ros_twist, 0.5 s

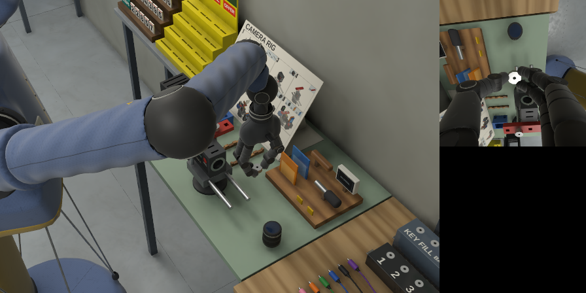R 713 -174 221, 1 -1 -100, -98 -21 0, 14, tips 0 -19 175, 15 18 177, -15 18 178. Base. Camera 406 -1204 1342, 14 70 -70, 98 -20 -1

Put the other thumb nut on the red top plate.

twist: {linear: {x: -0.106, y: 0.115, z: 0.046}, angular: {x: 0.00, y: 0.01, z: 1.52}}
gripper: {position: 0.001}
thumb: {thumb_x: 0.000, thumb_y: 0.000, thumb_z: 0.000}
index: {index_x: 0.000, index_y: 0.000, index_z: 0.000}
middle: {middle_x: 0.000, middle_y: 0.000, middle_z: 0.000}
cmd_vel: {linear: {x: 0.000, y: 0.000}, angular: {z: 0.000}}
